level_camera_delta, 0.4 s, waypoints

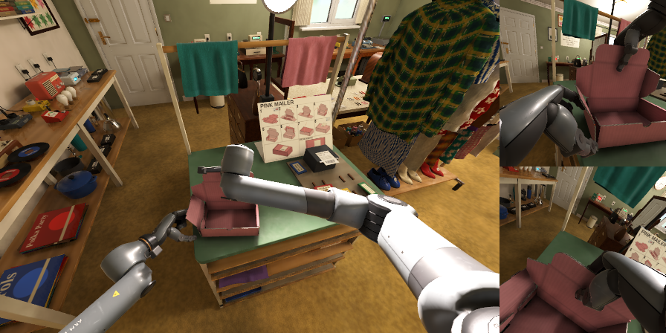R -84 492 446, -14 99 -2, -10 0 99, 0, tips 17 39 123, 24 52 124, 6 52 124, -13 50 120. L -201 597 336, 67 68 30, 18 24 -95, 40, tips 17 -8 124, 27 -85 125, 6 -44 75, -13 -40 67. Base. Head -6 43. Camera 1455, 0 68 73, 100 0 0

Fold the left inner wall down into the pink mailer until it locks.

R500510499499500500500t505531484i499482491m500491496r500497498 L536501511496513498500t500499500i500500500m500500500r500500500 B500500500 E501500
